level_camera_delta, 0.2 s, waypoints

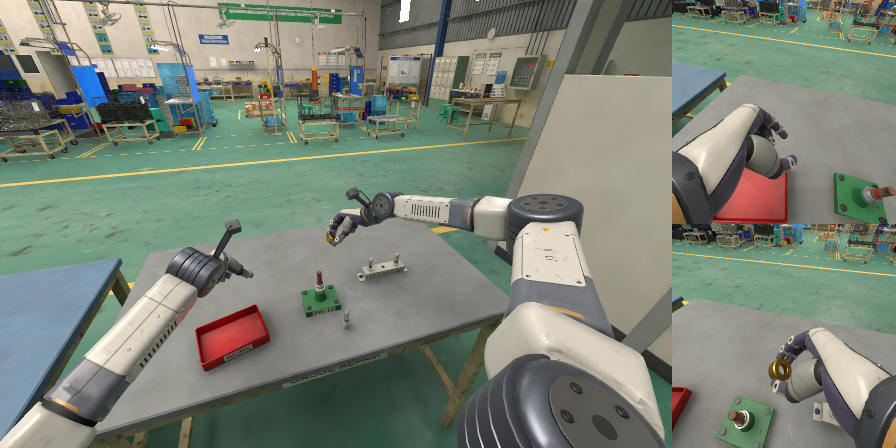R -7 458 671, -55 82 -15, -27 -1 96, 28, tips 16 25 124, 24 68 125, 6 68 125, -10 43 56, -22 42 51. L -241 455 519, 41 78 47, 76 0 -65, 18, tips 15 -24 124, 15 -69 126, 6 -44 74, -10 -40 66, -22 -39 60. Base. Camera 645, 0 52 86, 100 0 0

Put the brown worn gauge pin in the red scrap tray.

R500500500500500500485t502525492i498487496m500487495r500499500l500500500 L500500500t500501500i500500500m500500500r500500500l500500500 B500500499
